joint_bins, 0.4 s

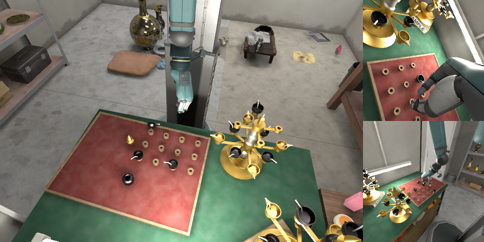R joints -17 74 127 -51 -19, 374 98 183, -4 -22 -98, 84 53 -15, 5, tips 15 32 125, 16 61 126, 7 44 74. Torso joints 970. Base. Camera 844 251 700, -61 -19 -77, -33 94 3

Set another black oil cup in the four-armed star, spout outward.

176 188 98 65 127 15 128 128 128 128 128 128 128 128 128 128 128 128 128
